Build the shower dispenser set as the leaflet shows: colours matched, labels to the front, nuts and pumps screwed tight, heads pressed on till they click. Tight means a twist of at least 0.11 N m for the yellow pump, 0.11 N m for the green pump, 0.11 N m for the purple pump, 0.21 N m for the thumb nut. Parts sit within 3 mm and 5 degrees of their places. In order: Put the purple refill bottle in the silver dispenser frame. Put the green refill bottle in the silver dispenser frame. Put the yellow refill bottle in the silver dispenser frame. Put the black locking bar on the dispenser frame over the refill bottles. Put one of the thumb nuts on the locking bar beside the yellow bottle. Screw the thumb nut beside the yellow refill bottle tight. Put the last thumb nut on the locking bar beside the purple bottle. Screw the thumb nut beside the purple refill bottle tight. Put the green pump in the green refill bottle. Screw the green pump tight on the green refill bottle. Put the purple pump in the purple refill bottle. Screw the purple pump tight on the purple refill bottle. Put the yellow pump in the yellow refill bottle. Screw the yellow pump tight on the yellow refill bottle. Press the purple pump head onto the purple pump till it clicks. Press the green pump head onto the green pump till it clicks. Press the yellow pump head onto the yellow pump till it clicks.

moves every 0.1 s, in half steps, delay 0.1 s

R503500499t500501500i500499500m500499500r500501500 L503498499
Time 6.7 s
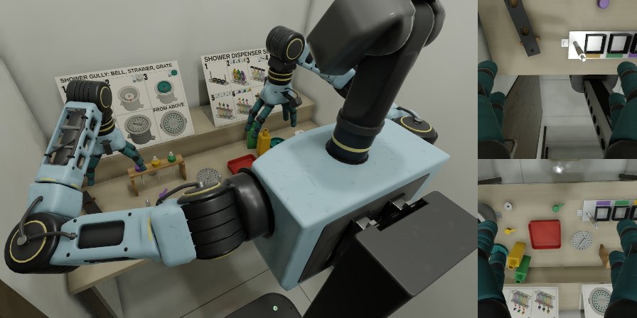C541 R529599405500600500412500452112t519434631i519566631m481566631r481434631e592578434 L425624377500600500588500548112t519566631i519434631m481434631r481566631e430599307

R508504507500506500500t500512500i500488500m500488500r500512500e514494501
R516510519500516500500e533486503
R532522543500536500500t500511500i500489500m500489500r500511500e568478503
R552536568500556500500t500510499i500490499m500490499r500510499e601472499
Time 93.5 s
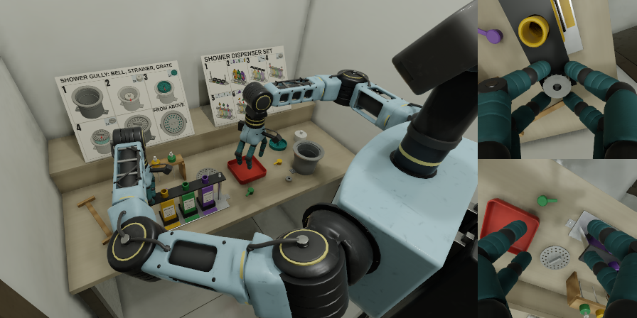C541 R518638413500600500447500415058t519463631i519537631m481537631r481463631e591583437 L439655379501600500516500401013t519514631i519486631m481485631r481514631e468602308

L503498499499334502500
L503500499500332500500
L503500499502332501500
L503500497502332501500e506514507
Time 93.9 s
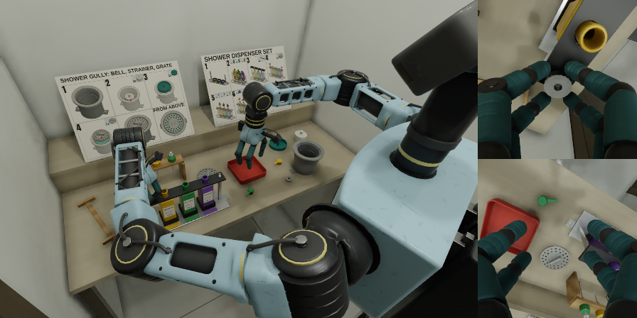C541 R518638413500600500447500415058t519463631i519537631m481537631r481463631e591583437 L439654379500600500592500460013t519514631i519486631m481485631r481514631e468604308

L503500497499332502500
L503498499499332502500
L503500499500332500500
L503498499500332500500
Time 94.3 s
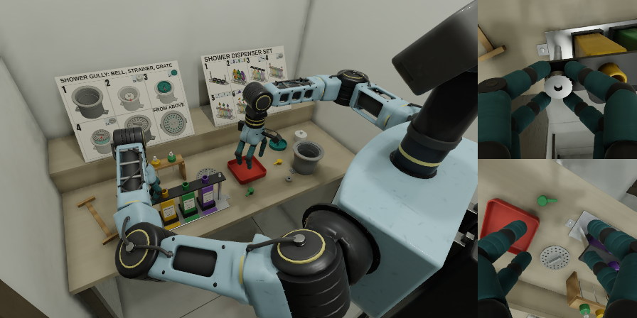C541 R518638413500600500447500415058t519463631i519537631m481537631r481463631e591583437 L439655379500600500588500547013t519514631i519486631m481485631r481514631e470607309

L503500499500334500500e511514511
L503500499499342502500
L503500499499382502500
L503498499499430502500
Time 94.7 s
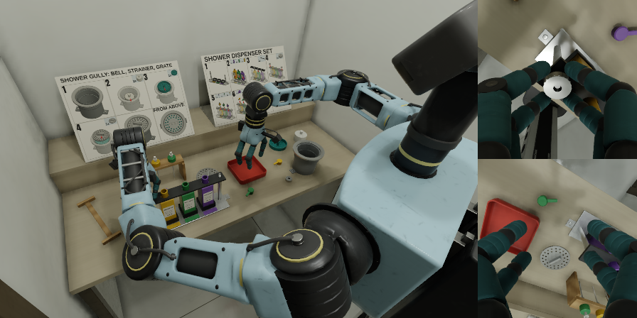C541 R518638413500600500447500415058t519463631i519537631m481537631r481463631e591583437 L439655379500600500520500598013t519514631i519486631m481485631r481514631e471610310

hold
hold
hold
hold
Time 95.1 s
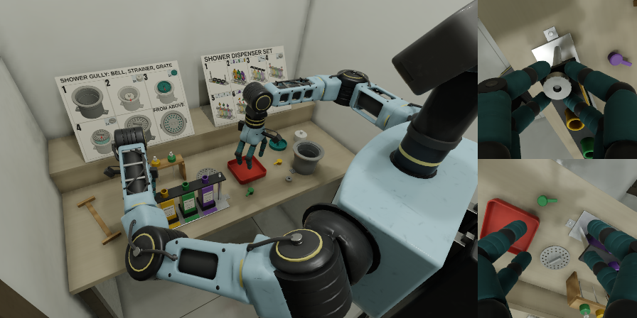C541 R518638413500600500447500415058t519463631i519537631m481537631r481463631e591583437 L439655379500600500489500599013t519514631i519486631m481485631r481514631e472611310

Lt500495500i500505500m500505500r500495500
hold
Lt500495500i500505500r500495500
Lt500495500i500506500m500505500r500495500
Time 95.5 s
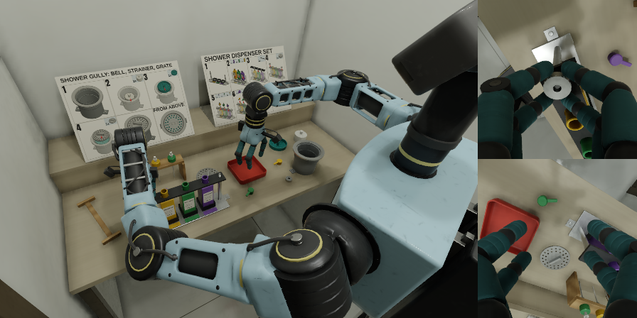C541 R518638413500600500447500415058t519463631i519537631m481537631r481463631e591583437 L439655379499600500489500599005t519510631i519489631m481489631r481511631e472610310

Lt500495500i500505500m500501500r500495500
Lt500495500i500505500m500499500r500494500
Lt500498499i500504498m500505498r500495498
L503500497t500495497i500509495m500510496r500491495
Lt500492495i500513492m500515493r500487492
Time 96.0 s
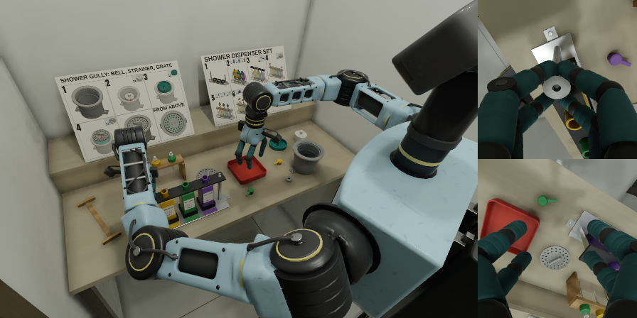C541 R518638413500600500447500415058t519463631i519537631m481537631r481463631e591583437 L439655379499600500489500599000t519507632i519492632m481489631r481508632e472610310

Li500513493r500488493
L503498499500506500500i500513494m500513494r500488494
L503496499500546500500m500512495
L501496498500592500500
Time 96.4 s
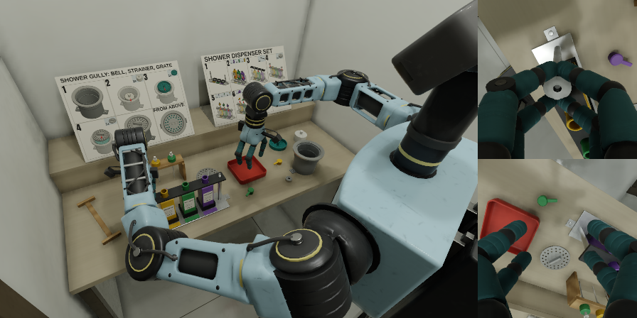C541 R518638413500600500447500415058t519463631i519537631m481537631r481463631e591583437 L439655379500600500490500599000t519506630i519494630m481493630r481506630e472611310

L501498498500628500500
L501498498500646500500
L501498498501652498500e489478496
L501498498501656498500
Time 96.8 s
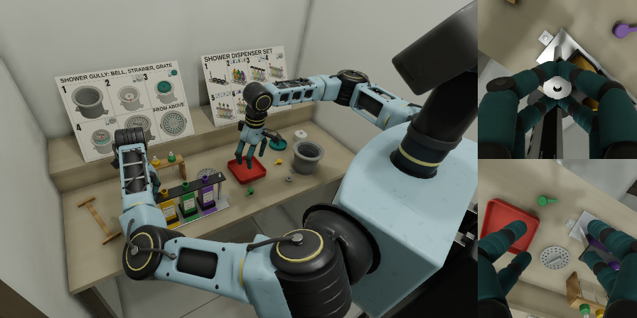C541 R518638413500600500447500415058t519463631i519537631m481537631r481463631e591583437 L439655379499600500544500590000t519506630i519494631m481493630r481507630e471609310

L501498498501656498500
L503498499500656500500
L503498499500656500500
L503498499500656500500
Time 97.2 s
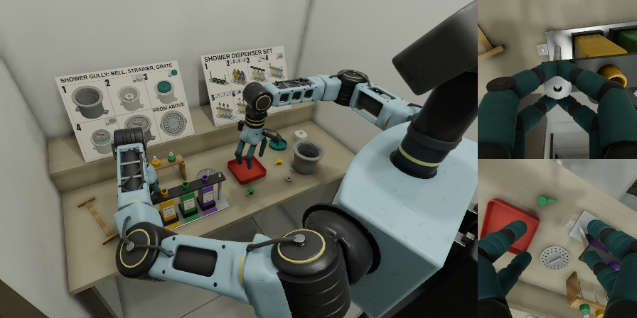C541 R518638413500600500447500415058t519463631i519537631m481537631r481463631e591583437 L439655379500600500596500529000t519506630i519494631m481494630r481507630e469606308

L503498499500658500500
L501498498501658498500e494480500
L503498497500658500500
L501498496500656500500
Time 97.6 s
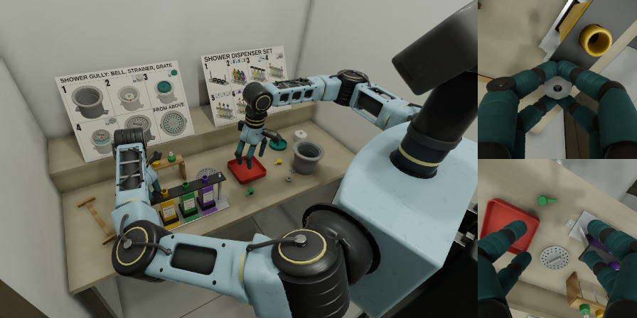C541 R518638413500600500447500415058t519463631i519537631m481537631r481463631e591583437 L439655379500600500586500448000t519506630i519494631m481494630r481507630e468605308

L501498498500656500500
L501498498498656499500
L501498498498656499500
L501498498500658500500
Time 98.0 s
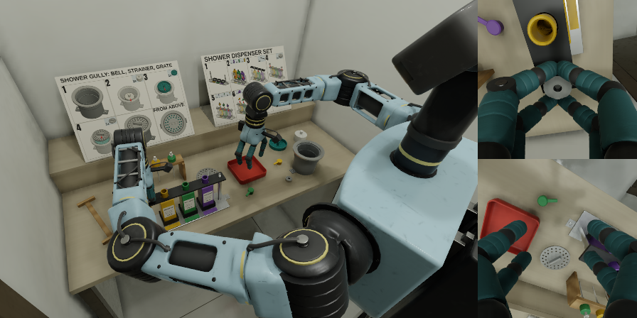C541 R518638413500600500447500415058t519463631i519537631m481537631r481463631e591583437 L439655379500600500529500404000t519506630i519494631m481494630r481507630e467602307

L501498498500658500500
L501498498500658500500e497486503
L501498496500656500500
L501498498500656500500
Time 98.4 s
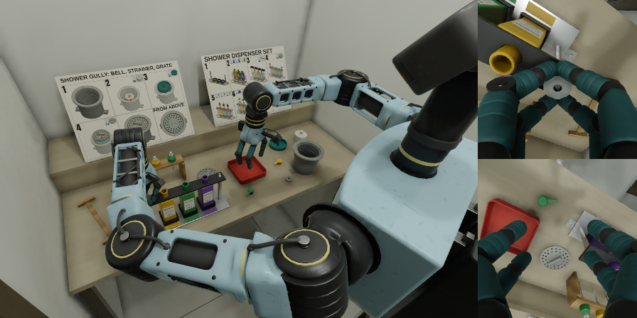C541 R518638413500600500447500415058t519463631i519537631m481537631r481463631e591583437 L439655379500600500440500420000t519506630i519493631m481494630r481507630e467601307

L501498498500656500500
L501498498500656500500
L501498498500656500500e497482503
L501498498500658500500
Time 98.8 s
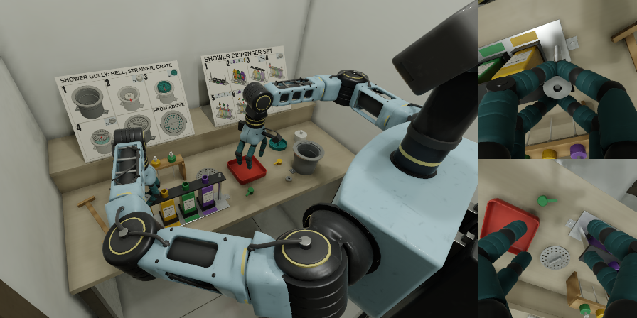C541 R518638413500600500447500415058t519463631i519537631m481537631r481463631e591583437 L439655379500600500402500480000t519506630i519493631m481494630r481507630e466599307

L501498498500658500500
L501498498500650500500
L501498498500610500500
L503498499502566501500
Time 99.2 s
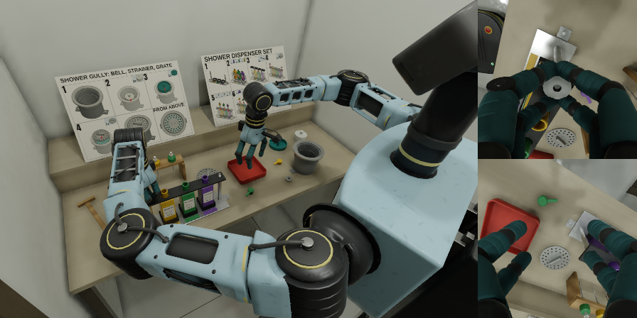C541 R518638413500600500447500415058t519463631i519537631m481537631r481463631e591583437 L439655379500600499426501567000t519505630i519493631m481494630r481507630e466597307

hold
hold
hold
hold
